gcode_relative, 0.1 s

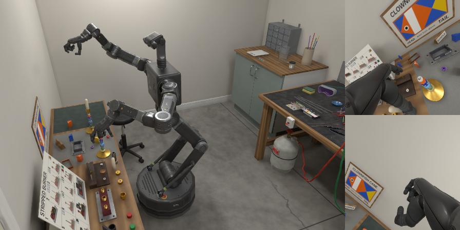R 561 -205 1382, 40 16 -90, 89 16 42, 22, tips 16 21 106, 17 72 108, 6 43 74, -10 40 66, -22 39 60. L 477 292 1011, 5 1 -100, -98 -18 -5, 96, tips 16 12 123, 23 -105 125, 6 -103 125, -10 -40 66, -22 -39 59. Base. Camera 522 1670 1943, -29 -81 -51, -94 34 -1

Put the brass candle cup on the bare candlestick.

T1 G91 G1 X0.0 Y0.0 Z0.0 A0.0 B0.0 C0.0 S22.1
T2 G91 G1 X0.1 Y0.9 Z0.8 A0.0 B0.1 C0.5 S96.0
T2 M100 (thumb) -1.1 -4.4 0.9
T2 M100 (index) 0.8 3.9 1.1
T2 M100 (middle) -0.1 7.5 0.0
